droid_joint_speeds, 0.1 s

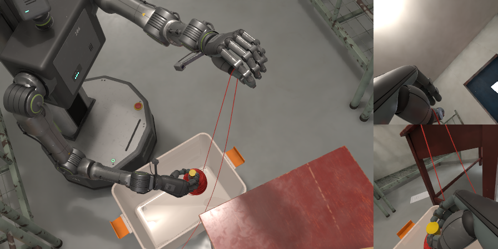R joints 3 6 97 38 -49 27, 617 -170 465, 22 74 -64, 96 -29 -1, 23, tips 18 36 147, 25 77 149, 5 76 150, -14 67 143, -33 72 130. L joints 105 -2 42 0 -20 21, 864 -203 1393, 86 -48 -16, -12 12 -99, 13, tips 18 -40 148, 25 -71 149, 5 -72 149, -15 -72 145, -33 -75 130. Torso joints 470. Camera 1009 -769 2321, -24 39 -89, 93 35 -9

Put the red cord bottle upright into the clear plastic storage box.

[0.04, -0.05, -0.76, 0.50, 0.55, -0.72, 0.93, 0.000, 0.000, 0.000, 0.000, 0.000, 0.000, 0.000, 0.000, 0.000, 0.000, 0.000, 0.000, 0.000, 0.000, 0.000, 0.00, 0.00, 0.00, 0.00, 0.00, 0.00, 0.88, 0.000, 0.000, 0.000, 0.000, 0.000, 0.000, 0.000, 0.000, 0.000, 0.000, 0.000, 0.000, 0.000, 0.000, 0.000, 0.000]
